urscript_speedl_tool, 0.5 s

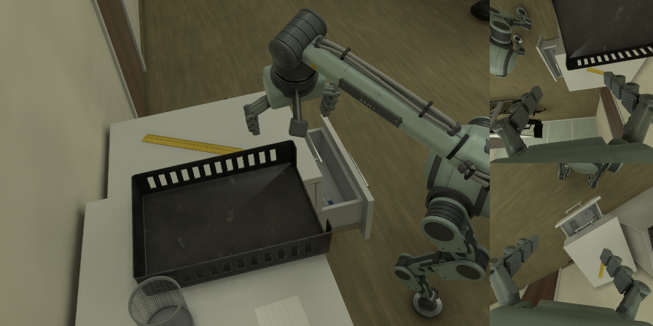R 206 398 1061, 0 100 0, -55 0 -83, 116. L 22 498 629, -5 89 45, -98 5 -20, 116. Camera 1099, -8 68 73, 99 12 0

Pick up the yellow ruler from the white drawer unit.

speedl(in_tool([0.000, 0.000, 0.000, 0.00, 0.00, 0.00]), a=5) # right
rq_move(0) # right
speedl(in_tool([-0.071, 0.058, 0.088, 0.03, -0.29, 1.10]), a=5) # left
rq_move(0) # left
